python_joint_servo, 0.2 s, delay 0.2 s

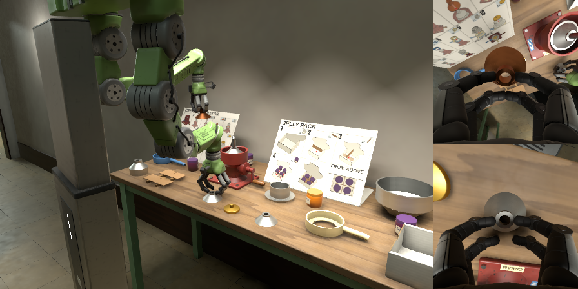R joints -31 -21 44 65 34 -107 -49, 377 -21 800, 0 0 -100, -40 92 0, 26, tips 18 -22 131, 18 20 131, -18 19 130, -18 -19 130. L joints 9 -6 88 32 62 -151 128, 524 268 1079, 0 0 -100, -27 -96 0, 24, tips 19 19 131, 18 -21 131, -18 -6 131, -18 5 131. Torso joints 810. Base. Camera -340 -966 1344, 59 76 -27, 78 -62 -3
right.servo_j([-0.535, -0.359, 0.760, 1.139, 0.597, -1.867, -0.852])
right.gripper.move(0.026)
right.move_thumb(0.018, -0.022, 0.131)
right.move_index(0.018, 0.020, 0.131)
right.move_middle(-0.018, 0.019, 0.130)
right.move_ring(-0.018, -0.019, 0.130)
left.servo_j([0.157, -0.107, 1.538, 0.557, 1.089, -2.630, 2.228])
left.gripper.move(0.024)
left.move_thumb(0.019, 0.019, 0.131)
left.move_index(0.018, -0.021, 0.131)
left.move_middle(-0.018, -0.006, 0.131)
left.move_ring(-0.018, 0.005, 0.131)
torso.move(0.810)
base.move(0.000, 0.000, 0.000)

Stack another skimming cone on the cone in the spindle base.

right.gripper.move(0.029)
right.move_thumb(0.018, -0.024, 0.131)
right.move_index(0.018, 0.021, 0.131)
right.move_middle(-0.018, 0.011, 0.130)
right.move_ring(-0.018, -0.011, 0.130)
left.servo_j([0.157, -0.108, 1.540, 0.557, 1.089, -2.630, 2.229])
left.gripper.move(0.009)
left.move_thumb(0.018, 0.011, 0.127)
left.move_index(0.019, -0.009, 0.126)
left.move_middle(-0.018, 0.006, 0.124)
left.move_ring(-0.018, -0.006, 0.124)
